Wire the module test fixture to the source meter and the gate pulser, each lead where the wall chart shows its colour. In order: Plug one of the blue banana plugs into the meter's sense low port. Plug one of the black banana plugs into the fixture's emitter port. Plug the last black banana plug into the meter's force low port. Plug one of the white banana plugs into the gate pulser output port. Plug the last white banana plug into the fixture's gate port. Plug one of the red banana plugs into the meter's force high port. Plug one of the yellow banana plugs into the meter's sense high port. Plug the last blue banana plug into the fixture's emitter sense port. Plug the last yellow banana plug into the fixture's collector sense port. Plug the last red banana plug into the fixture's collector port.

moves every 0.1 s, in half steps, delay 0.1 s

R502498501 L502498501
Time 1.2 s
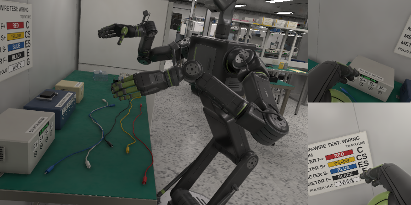C518 R450525560450554432413470540096t515488623i521606624m504606625r487607622l472604602e495552645 L486557457441561553573511568096t515512623i521394624m504394625r487393622l472396602e598565427

Lm500502500
Li498500500m500519499r500511501l500502501
Li496500500m500544485r500542494l502524507
Li495500500m502556462r502564467l506554496
Lm502542456r503552448l507562468
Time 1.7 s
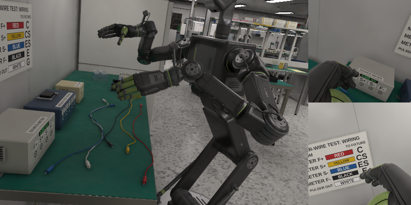C518 R450525560450554432413470540096t515488623i521606624m504606625r487607622l472604602e495552644 L486557457442561553573511568087t515512623i518395624m504426618r487421620l473410608e598565427

Li498500500m502519468r502524454l504539454
Lr501504475l502512462
Lm500502493
Lm500500495r500500498
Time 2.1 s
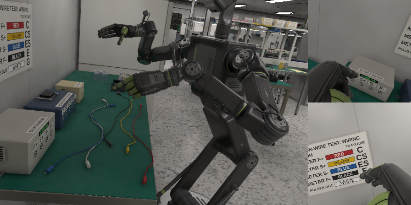C518 R450525560450554432413470540096t515488623i521606624m504606625r487607622l472604602e495552644 L486557457442561553573511568072t515512623i516395624m506456579r490460569l478461563e598565427

Rm500498500 Lr500500498l500500498
Ri498500500m500481499r500489501l500498501
Ri496500500m500456485r500458494l502476507
Ri495500500m502444462r502436467l506446496
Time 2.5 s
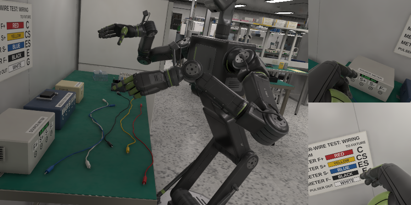C518 R450525560450554432413470540096t515488623i520606624m504595625r487600622l472603603e495552644 L486557457442561553573511568072t515512623i516395624m506456574r490460566l478461560e598565427

Rm502457456r503448447l507438468
Ri498500500m502481468r502475456l504461454
Rl502488462
Rm500499494
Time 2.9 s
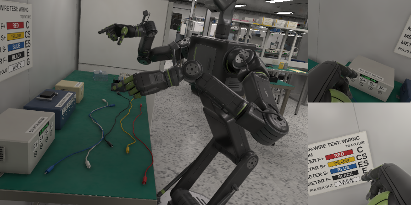C518 R450525560450554432413470540071t515488623i516604624m506544580r490540572l478538570e495552644 L486557457442561553573511568072t515512623i516395624m506456574r490460566l478461560e598565427

Rm500500495r500501495l501500494
Rl500500498 B501502501
B503508502
B506517503
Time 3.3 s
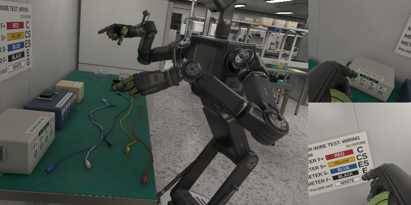C518 R450525560450554432413470540072t515488623i516605624m506544575r490540567l479539560e495552644 L486557456441561553573511568072t515512623i516395624m506456574r490460566l478461560e599565427

B509526505
B511534507
B514540509
B516546510
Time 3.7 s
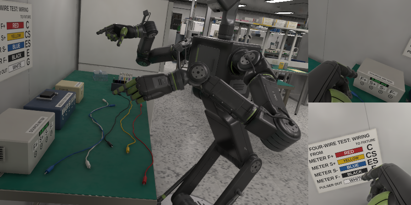C518 R452525544452554431412470538072t515488623i516605624m506544574r490540567l478539560e494552631 L489557442441561552572511569072t515512623i516395624m506456574r490460566l478461560e602564416

B517552512
B519557513
B520560513
B521563513
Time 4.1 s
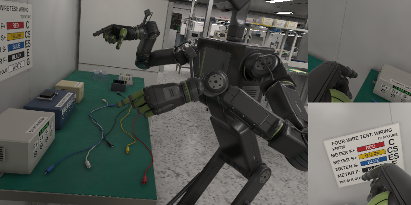C518 R454525515454554429411470535072t515488623i516605624m506544574r490540567l478539560e494552605 L496557414439561550569511572072t515512623i516395624m506456574r490460566l478461560e609565394

B521564514
B521564514
B521564514
B521562514
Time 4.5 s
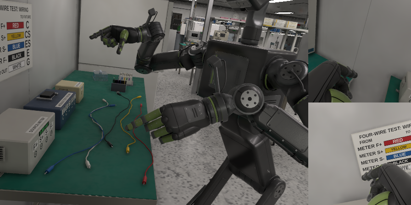C518 R460525479457554427410470531072t515488623i516605624m506544574r490540567l478539560e496552572 L506557380437561548566511574072t515512623i516395624m506456574r490460566l478461560e619565366

B520558513
B519554512
B517549511
B514543509
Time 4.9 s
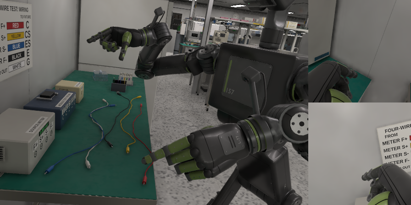C518 R466525448460554426409470528072t515488623i516605624m506544574r490540567l478539560e498552541 L515557350435561545563511577072t515512623i516395624m506456574r490460566l478461560e629565340

B512536508
B510528506
B507521505
B504513503
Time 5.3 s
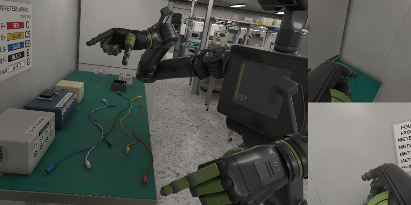C518 R470525430462554425408470526072t515488623i516605624m506544574r490540567l478539560e500552522 L522557333434561544561511578072t515512623i516395624m506456574r490460566l478461560e636565324

hold
hold
hold
hold
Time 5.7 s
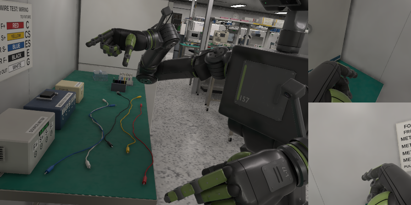C518 R470525428462554425408470525072t515488623i516605624m506544574r490540567l478539560e501552519 L522557332434561543561511578072t515512623i516395624m506456574r490460566l478461560e638565321

hold
hold
hold
hold
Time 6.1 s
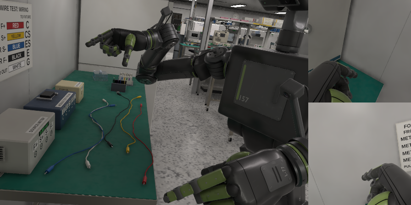C518 R470525427462554425408470525072t515488623i516605624m506544574r490540567l478539560e501552518 L522557331434561543561511579072t515512623i516395624m506456574r490460566l478461560e638565321

hold
R495522503501508496500t500505501i499496501 L507494504500504500500t500494502i499506502
R487546500505514491500 L515490504500508500500t500488501i499511501
R484566497506520485500i500496501 L520488504502512501500i500512501
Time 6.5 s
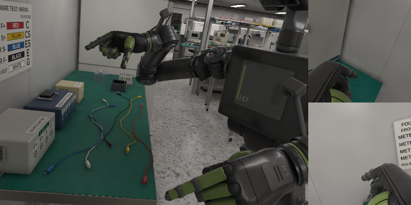C518 R470527428461555426408471527070t515489623i515605624m506544574r490540567l478539560e501553518 L523556332434561544562511578071t515511623i515396624m506456574r490460566l478461560e638564320

R482578497507524483500t500507501i500493501 L523488507502514501500t500489499i500511497
R480584498507526483500 L525486507502514501500t500491495i500511489
R475588499507528481500t500506500i500494500e501532467 L524484509500514500500t500489489i501513483
R475590499508530479500t500504500i500496500e500530465 L524484509500514500500t500488484i501511486
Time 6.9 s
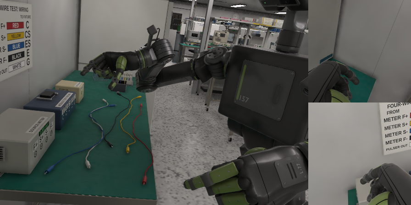C518 R464547427456564437412482544057t515497625i515595626m506544574r490540567l478539560e501560512 L528554333439560552570510571043t515494622i515416619m506456574r490460566l478461560e644560319

R475588499507530481500t500503500i500496500 L524484509502516501500t501490486i502510492
R475590499509528482500t500504499i500496498 L525484507502516501500t501488492i501510498
R476590497510528480500t500504499i500496497 L525486507502514499500t501490497i500506499
R478590498508528479500t500504497i500495493e505528460 L524484509502514501500t500495499i500505500
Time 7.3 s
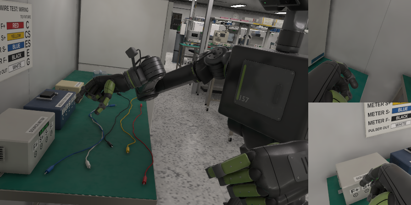C518 R458567428453574452421490561049t515502624i515590625m506544574r490540567l478539560e502567504 L533551335445560559577509563022t516480607i517429608m506456574r490460566l478461560e649555319

R475590499507528481500t500505493i500495492 L524484509500516500500
R475588501507528481500i500496492 L524486509500516500500
R475590499507528481500t500503494i500496492 L522486509502514499500i500501500
R473588499507528481500t499505491i500496493e507520454 L522486509502514499500t500499500
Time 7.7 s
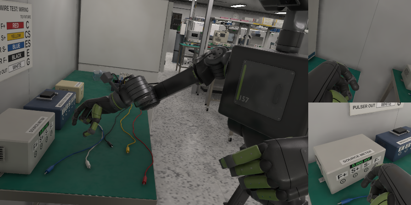C518 R453588428456583466435497576040t516508618i515583615m506544574r490540567l478539560e504574495 L539548337453559565584509554018t516477606i517432608m506456574r490460566l478461560e653551319

R473586499507528481500t500506491i501495493e505514454 L521486508502514501500t501497500
R473578500507526481500t500505492i501495496 L519488507500512500500t501500500i500502499
R471570500507524483500t501505495i501496498 L518490509500510500500t501498499i501504498m500500498r500499498l501500498
R468556501506524485500t501505498i501495500 L516490509502510501500t500499500i500501500m501500500r500499500l501500500
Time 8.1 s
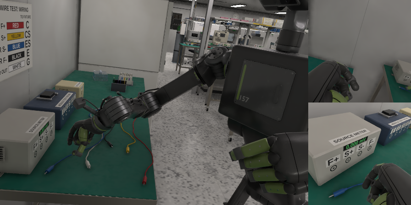C518 R447607428463591480452500588031t516515608i516577608m506544574r490540567l478539560e505578485 L543545338459559570589508546016t517475606i517433607m506456574r490460566l478461560e655550319

R468544501504522487500t501505499i501495500 L515490506502510501500t500497499i500502499m500500499r500500499l500500499
R473536500503518488500t500505500i500495500 L513490506500508500500t500499501i500498501m500500501r500500501l500500501
R477526502503514490500t500504500i500495500 L510492507500506500500
R487512502502508494500i500495500 L507494506500504500500
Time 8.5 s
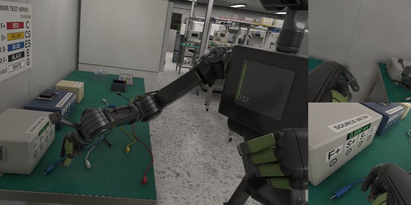C518 R441617428469595489466500594022t516521607i517571608m506544574r490540567l478539560e505577474 L546544340463558573591508540013t517473606i518434607m506457573r490460565l479461559e656549319

Rt501502500i501495500
Ri501495500
Rt501504500i501495500
Rt500504500i500495500
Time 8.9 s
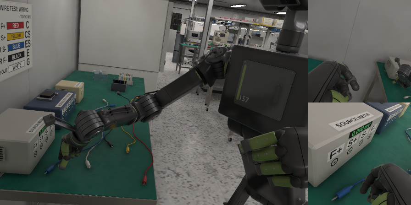C518 R440618428471595490468500595016t517523607i518565608m506543574r490540567l478539560e505576471 L547544340464558573592508539014t517473607i518433608m506456574r490460566l479461560e656549319

Rt500505500i500495500 L501498502
Rt500504500i500495500
R499498504t501504500i501495500
Rt501504500i501495500
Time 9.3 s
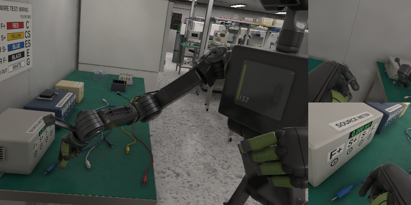C518 R439618428471595490468500595008t517529607i518560608m506543574r490540567l478539560e505576471 L547544340464558573592508539014t517473607i518433608m506456574r490460566l479461560e656549319

Rt500504500i500495500
Rt500504500i501495500
Rt500504500i501495500
Rt500504499
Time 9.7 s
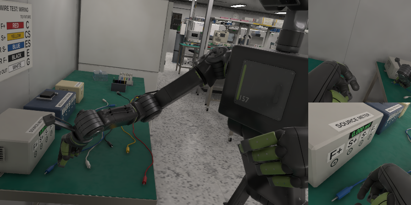C518 R439618428471595490468500595001t518533607i519555608m506543574r490540567l478539560e505576471 L547544340464558573592508539014t517473607i518433608m506456574r490460566l479461560e656549319

Rt500504499
R485502508t500504500
R462506516t500503500
R446510520t500504500
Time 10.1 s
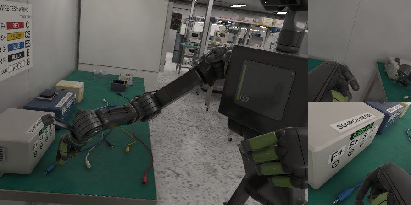C518 R437618429471595490468500595000t518538607i520551608m506543574r490540567l478539560e504576471 L547544340464558573592508539014t517473607i518433608m506456574r490460566l479461560e656549319

R444512519t500505500
R458520515502500501500t500504498i500496497m500500499r500500499l501500499
R479530508t500502498i500497498m500500497r500500497l501500497
R494532505
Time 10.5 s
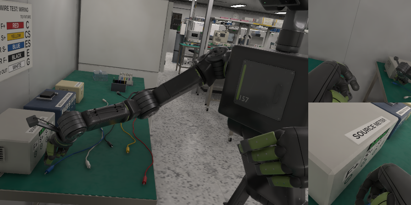C518 R426623432471595491468500595000t517541607i519552608m506544574r490540566l479539559e502572467 L546544340464558573592508539014t517473607i518433608m506456574r490460566l479461560e656549319

R499526504m500500497r500500497l500500497
R501516502m500500497r500500497
R503510503m500500497l500501498
Rr500501498
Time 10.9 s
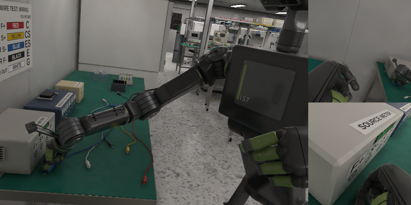C518 R426626432470595490468500595000t518540606i519551608m506544570r490540562l479539556e503572465 L547543340464558573592508539014t517473607i518433608m506456574r490460566l479461560e656549319

hold
Rt500501499r500501499
hold
hold
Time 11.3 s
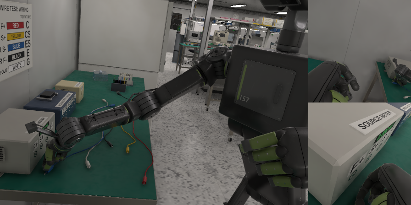C518 R426627432471595490468500595000t518540605i519551608m506544568r490541561l479540555e503572465 L547544340464558573592508539014t517473607i518433608m506456574r490460566l479461560e656550319

R512504501
R525500499t500501500
R537498496t500503499i501497498e505514520
R543500496t501510495i502491494
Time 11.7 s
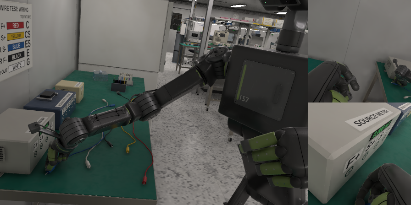C518 R429626432471595490468500595000t518540605i519551608m506544568r490541561l479540555e503574467 L547544340464558573592508539014t517473607i518433608m506456574r490460566l479461560e656550319

R545502494t502516490i504485488m500500498r500501498l500500499
R547504495t502516490m500500497r500501497l500501498
R532492499t501512493i503489492
R515478500t502515490i504486489m500500497r500501497l500501498
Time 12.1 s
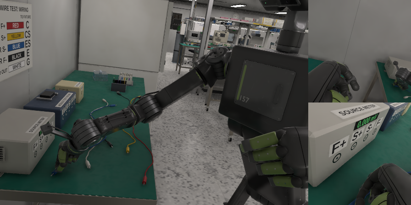C518 R438625430470595491468499595000t518541605i519551607m506544566r490542559l478541553e505577471 L547543340464558573592508539014t517473607i518433608m506456574r490460566l479461560e656550319

R501466502i504485489m500500497l500501498
R497466503t502516490m500501498r500501498l500501498
R497478503m500501498
R499490504m500501499
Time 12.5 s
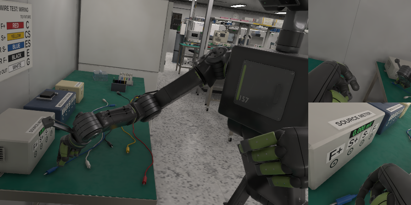C518 R438620430471595491468499595000t518541605i519551607m506544563r490543556l478542551e505577472 L547544340464558573592508539014t517473607i518433608m506456574r490460566l479461560e656550319

Ri504484488
Rt501512492i503487491m500501498r499501498l500500499
Rt501507495i502492494m500501497l500501498
Rt500502498i501496497r500501498
Rt500499500i501500500m500500499r500501499e509510490
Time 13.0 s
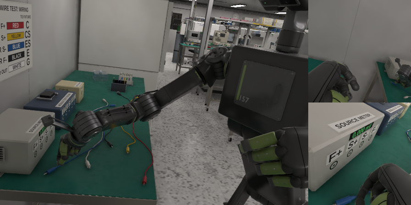C518 R438619430471595491468499595000t518541605i519551607m506546561r490544555l478543550e504576472 L547544340464558573592508539014t517473607i518433608m506456574r490460566l479461560e656550319

Rm500499503r500499502l500499501e517516486
R508488502497502503500t500497500i500503500m500499505r500498502l500500502
R517466505492506506500t499492501i498509501m500497507r500498505l501499504
R529446508488508511500t499489501i497516501m500498508r500498507l502497508
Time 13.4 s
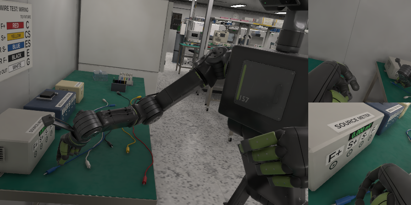C518 R438618430470595490469500595000t518539605i520552608m506545562r490543556l477543550e507579471 L547544340464558573592508539014t517473607i518433608m506456574r490460566l479461560e656549319

R538432505485510514500t500487502i498515500m500500506l501497508e521526508
R537430500485510514500m500500506e559552461
R532440503488510513500t500496500m500501505r500500502l500499503e579558429
R531448509490510512500i500501500r500500502e573542429
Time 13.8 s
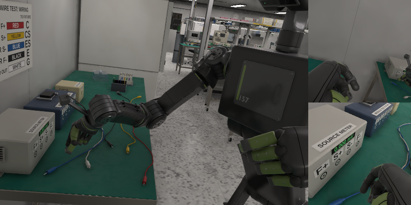C518 R445604430460590482474507596015t517526607i518568608m506543571r490541562l478540558e513585471 L547543340464558573592508539014t517473607i518433608m506456574r490460566l479461560e656550319

R533442508490512512500i500499500r500500502e561526434
R538432507487512515500t500501500r500500502e557514431
R538430507485512514500e552506434
R536434506487512515500t500501500e542498441
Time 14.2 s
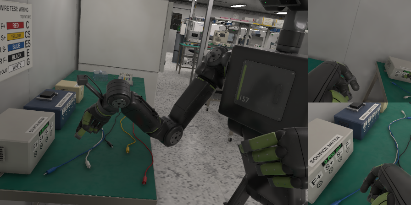C518 R452591431450584478481514597016t517525606i518568608m506544574r490541565l478539560e527592457 L547544340464558573592508539014t517473607i518433608m506456574r490460566l479461560e656550319

R532442505488512513500e530494453
R527450506491510510500e524492461
R518464503494506507500e515494471
R508484502e508498486
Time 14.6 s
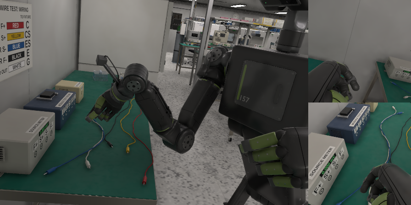C518 R459578432441577475488522597015t517526606i518568608m506544574r490541565l478539560e535591446 L547544340464558573592508539014t517473607i518433608m506456574r490460566l479461560e656549319

hold
hold
hold
B499497500
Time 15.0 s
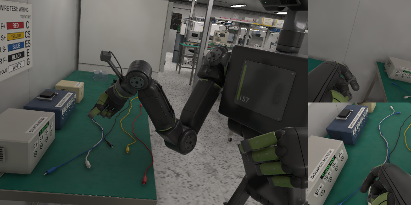C518 R459576432439576475488523597015t517526606i518568608m506544574r490541565l478539560e536591444 L547544340464558573592508539014t517473607i518433608m506456574r490460566l479461560e655550319

R501498502 B497488500
B493474499
B490461499
B487451499
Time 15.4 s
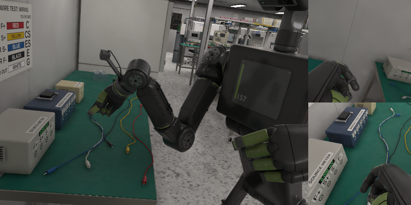C518 R458576438439576476489522597015t517526606i518568608m506544574r490541565l478539560e534591450 L545544346464558574592507539014t517473607i518433608m506456574r490460566l479461560e653550324

B485445499
B484441498
B485441499
B486446499
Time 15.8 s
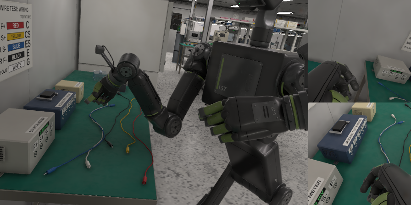C518 R449576465439576475489523597015t517526606i518568608m506544574r490541565l478539560e526591473 L535543372465558573592508538014t517473607i518433608m506456574r490460566l479461560e645550347

B487452499
B490461499
B493473499
B496487499
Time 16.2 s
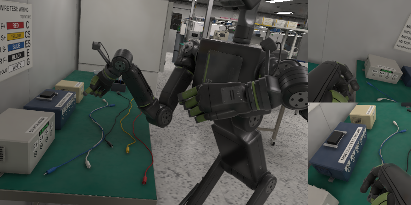C518 R442576485439576475489523597015t517526606i518568608m506544574r490541565l478539560e519591494 L528543392465559573592508538014t517473607i518433608m506456574r490460566l479461560e638550368

hold
hold
hold
hold
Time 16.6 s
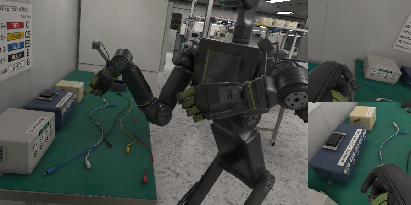C518 R442576485439576476489523597015t517526606i518568608m506544574r490541565l478539560e518591497 L528544392465558574592507538014t517473607i518433608m506456574r490460566l479461560e637550371

hold
hold
hold
hold
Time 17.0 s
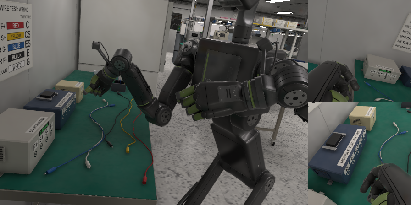C518 R441576486439576476489523597015t517526606i518568608m506544574r490541565l478539560e518591497 L528543393465558573592508538014t517473607i518433608m506456574r490460566l479461560e636550371

hold
R500500500500498500500
R498512485502488501500e496506515
R495526465506478500500e489512532
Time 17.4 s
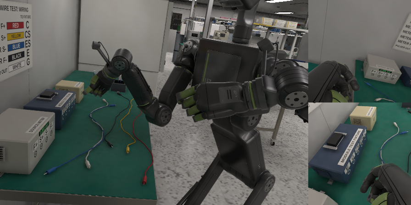C518 R442576485440576475488522597015t517526606i518568608m506544574r490541565l478539560e518591497 L528544393465558574592508538014t517473607i518433608m506456574r490460566l479461560e637550371

R494536450509472498500e484512539
R491542443509468498500e482508541
R493544440508466500500e478506541
R493542440510464501500e483504530
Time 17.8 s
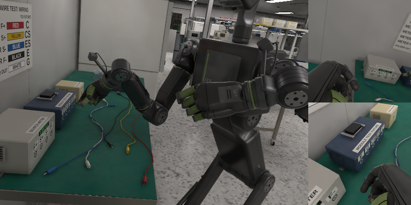C518 R440585473447578468467516593015t517526606i518568608m506544574r490541565l478539560e515593505 L528544393465558573592508538014t517473607i518433608m506456574r490460566l479461560e636550371

R492540441511464499500e494502513
R493540440509464498500e499500504
R493542440508466500500e498498499
R493542440508466500500e496496499
